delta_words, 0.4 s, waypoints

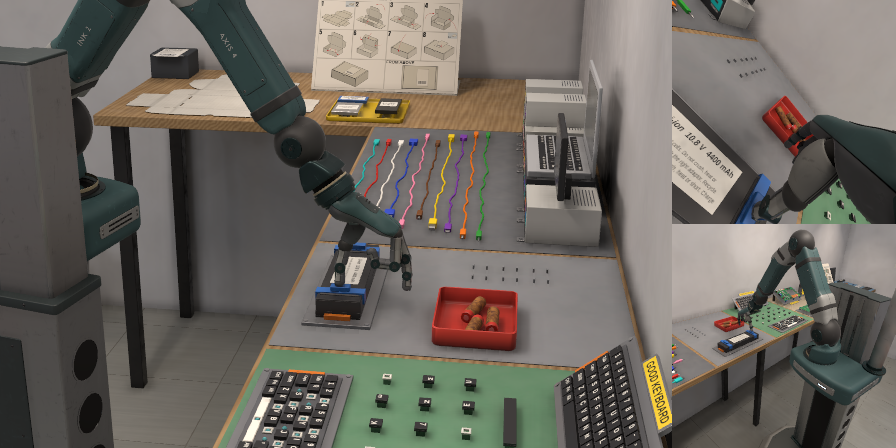R 56 620 1435, -2 99 -12, 99 0 -15, 60, tips 15 -5 124, 15 96 125, 6 43 73. Base. Camera 681, 0 35 94, 100 0 0

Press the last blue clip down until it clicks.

R left 2 down 22 tipright 1 close 14t500505501i500499500m500500500 B500500500
